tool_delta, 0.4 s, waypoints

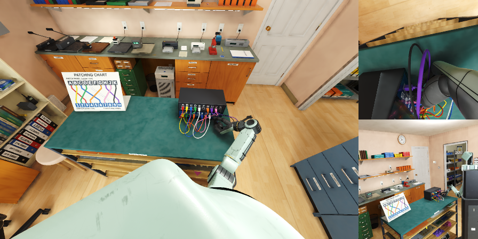R 261 691 541, -64 7 76, -13 97 -20, 0, tips 17 45 148, 21 70 151, 8 54 76, -13 52 67. Base. Head 59 52. Camera 1606, 0 79 62, 100 0 0

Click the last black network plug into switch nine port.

R502499503500500499501t505521492i504478491m500499501r500500500 B500500500 E500500
